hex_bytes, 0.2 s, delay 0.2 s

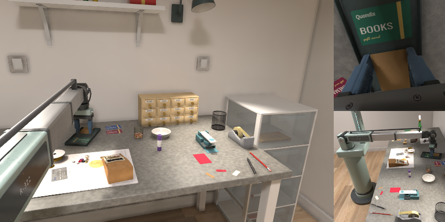R -417 477 1138, 0 100 0, -100 0 4, 56. Camera 510, 1 30 95, 100 -3 0

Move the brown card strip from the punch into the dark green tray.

8027FF820800800800555
